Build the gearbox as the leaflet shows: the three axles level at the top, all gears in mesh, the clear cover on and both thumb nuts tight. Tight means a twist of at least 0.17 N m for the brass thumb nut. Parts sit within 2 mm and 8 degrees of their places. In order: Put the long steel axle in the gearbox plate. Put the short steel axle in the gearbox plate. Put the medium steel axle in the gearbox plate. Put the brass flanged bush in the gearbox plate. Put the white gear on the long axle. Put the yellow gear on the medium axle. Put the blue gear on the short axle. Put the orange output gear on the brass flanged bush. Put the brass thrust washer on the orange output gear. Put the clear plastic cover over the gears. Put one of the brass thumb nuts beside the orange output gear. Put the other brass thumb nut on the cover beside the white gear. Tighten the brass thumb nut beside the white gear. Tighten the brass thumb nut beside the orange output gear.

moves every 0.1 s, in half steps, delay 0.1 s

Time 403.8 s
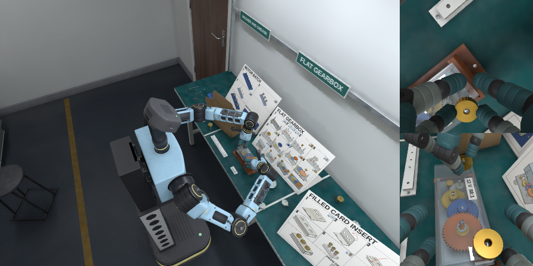C550 R559793447479557579597500526072t518456631i519544631m481532632r481464632e522774345 L548791472487599503524500597011t519516630i519489628m481483631r481518631e483744495

Lt500479489i500528482m500536479r500464479
Lt500478488i500529480m500538476r500462476
Lt500486493i500519487m500536478r500464478
Lt500493496i500511494m500529485r500472485
Lt500499499i500502499m500520491r500481491
Lt500505502i500493503m500511496r500490496
Lt500509504i500487505m500504499r500496499
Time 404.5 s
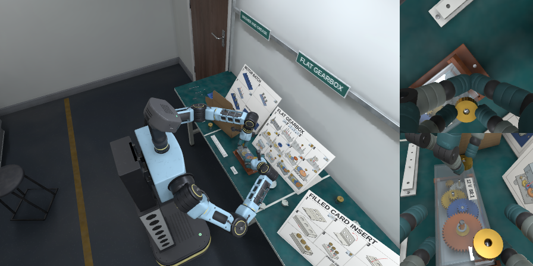C550 R559793447479557579597500526072t518456631i519544631m481532632r481464632e522774345 L548791472487599503524500597000t519509627i519497624m481484631r481517631e483744495

Lr500496499
L496500501500494500500t500506502i500491503m500503499r500497499
L496498499500486500500t500505501i500492503m500499500r500501500
L496498495500456500500t500506501i500491502m500497500r500503500e502496499
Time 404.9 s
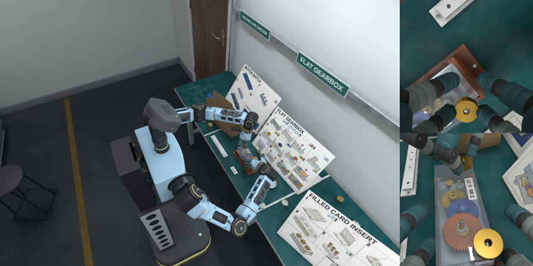C550 R559793447479557579597500526072t518456631i519544631m481532632r481464632e522774345 L548791472486599503523500597016t519518630i519485629m481482631r481518631e483744496

L497498490500426500500m500497500r500503500
L498498486500400500500t500502500m500497500r500503500
L500498485500388500500i500498501r500501500
L503500484500382500500
